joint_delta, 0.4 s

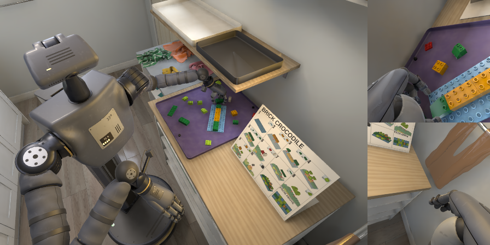R joints 64 36 -72 136 -141 101 -103, 420 -74 205, 0 0 -100, 99 15 0, 96, tips 15 -12 123, 21 106 124, 4 106 125, -13 107 122, -28 104 102. L joints -37 39 53 97 59 -60 -12, 285 654 60, 0 0 -100, -92 -38 0, 28, tips 15 -17 124, 15 -76 125, 6 -44 69, -10 -40 62, -22 -40 55. Torso joints 752. Base. Camera 676 -265 976, -40 54 -74, 85 53 -7

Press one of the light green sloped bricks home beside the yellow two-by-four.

R499500500500499499500500 L509523563422443481595499t500500500m500501505r500500503l500500503 B500500500
